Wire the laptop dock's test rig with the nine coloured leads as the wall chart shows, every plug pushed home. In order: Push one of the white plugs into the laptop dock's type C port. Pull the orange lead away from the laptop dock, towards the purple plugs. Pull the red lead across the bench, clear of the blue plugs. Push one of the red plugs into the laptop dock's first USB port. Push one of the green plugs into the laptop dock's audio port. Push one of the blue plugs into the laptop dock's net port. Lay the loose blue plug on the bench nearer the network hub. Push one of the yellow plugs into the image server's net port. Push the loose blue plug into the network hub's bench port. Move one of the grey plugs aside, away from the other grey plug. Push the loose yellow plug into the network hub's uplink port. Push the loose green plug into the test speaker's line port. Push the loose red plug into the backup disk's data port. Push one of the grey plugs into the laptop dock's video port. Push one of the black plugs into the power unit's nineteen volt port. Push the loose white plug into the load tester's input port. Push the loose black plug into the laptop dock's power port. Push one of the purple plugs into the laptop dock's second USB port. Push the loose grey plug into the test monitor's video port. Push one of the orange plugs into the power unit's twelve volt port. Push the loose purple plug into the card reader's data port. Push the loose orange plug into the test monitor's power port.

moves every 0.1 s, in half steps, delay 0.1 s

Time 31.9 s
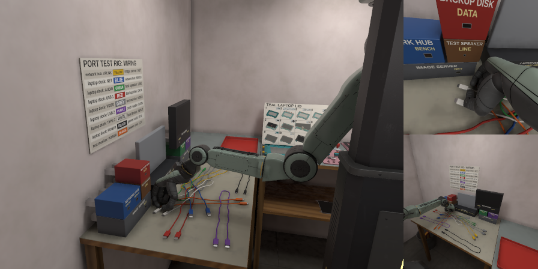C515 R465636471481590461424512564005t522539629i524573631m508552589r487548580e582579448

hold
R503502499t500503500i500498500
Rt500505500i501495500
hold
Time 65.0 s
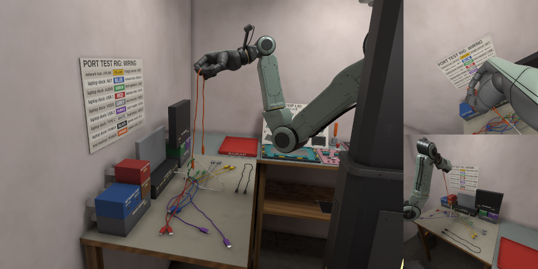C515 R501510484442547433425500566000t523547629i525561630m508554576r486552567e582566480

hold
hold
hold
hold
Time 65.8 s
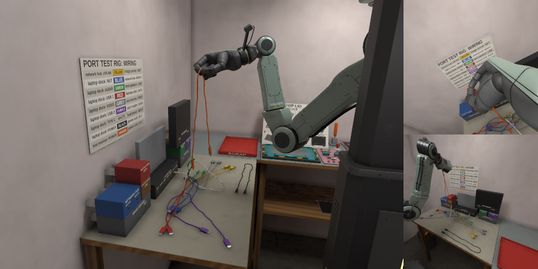C515 R501510484442547433425500566000t523547629i525561630m508554576r486552567e582566480

hold
hold
hold
hold
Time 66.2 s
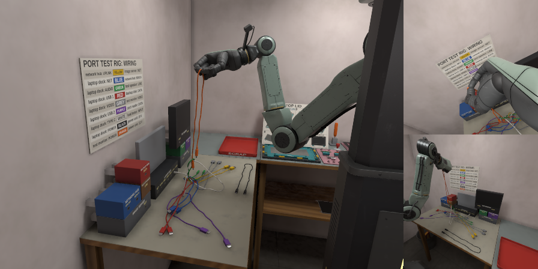C515 R501510484442547433425500566000t523547629i525561630m508554576r486552567e582566480

hold
hold
hold
hold
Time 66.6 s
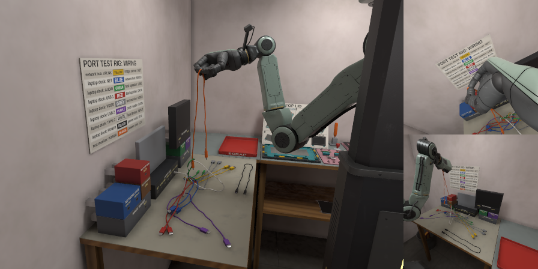C515 R501510484442547433425500566000t523547629i525561630m508554576r486552567e582566480

hold
hold
R502500501
R506506501
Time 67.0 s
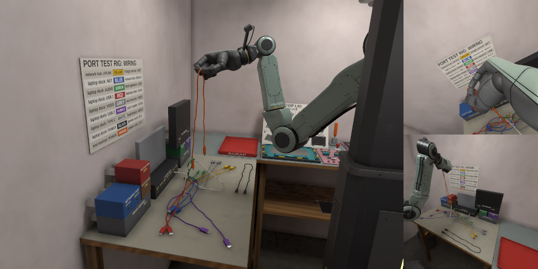C515 R501510484442547433425500566000t523547629i525561630m508554576r486552567e582567480

R513516499503498499500
R526530496503496497500
R539546495503496497500
R553562495504496495500
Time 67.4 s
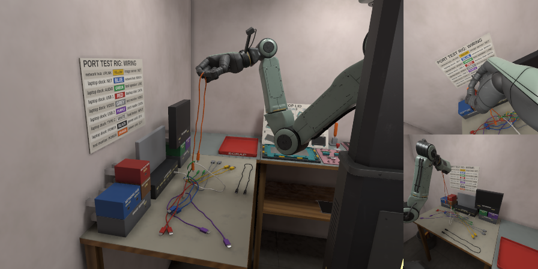C515 R505516484444549433424500564000t523547629i525561630m508554576r486552567e587571477

R563576495507494494500
R569586493510494493500
R566592490510496493500
R555596485511502490500
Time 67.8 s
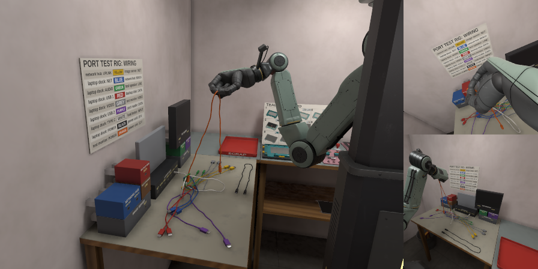C515 R519534483448555435422499562000t523547629i525561630m508554576r486552567e603581466

R541600481512508488500
R532604477515512485500
R527608475516516483500
R525608474516518483500
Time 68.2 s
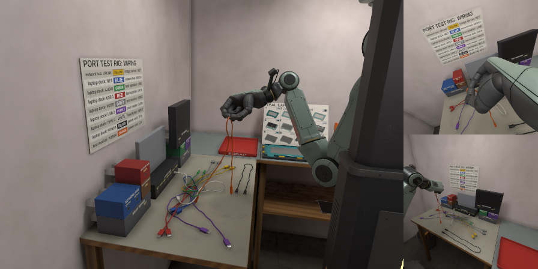C515 R529560478449567446427500569000t523547629i525561630m508554576r486552567e617589445

R522608470516520483500
R514602467515520485500
R507596464514522484500
R502588461511522485500
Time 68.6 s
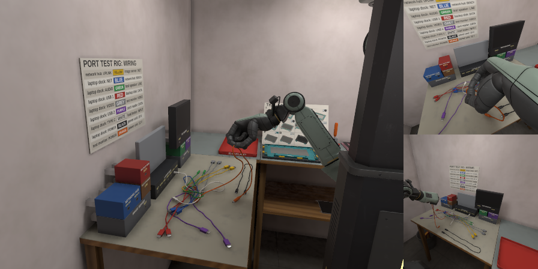C515 R532581473451577460437500578000t523547629i525561630m508554576r486552567e634590425

R499582462510522487500
R498572469509520489500
R499560473507516490500
R498544479505512493500
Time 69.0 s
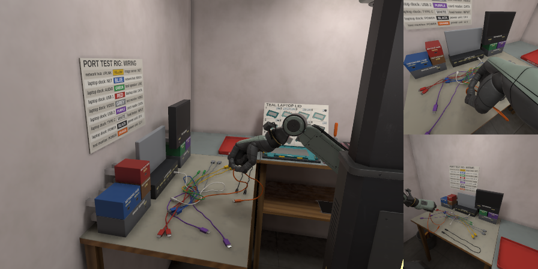C515 R532598466454585473450500587000t523547629i525561630m508554576r486552567e648588422

R498528486504506495500
R499514493501504498500
hold
R500500500500500500500
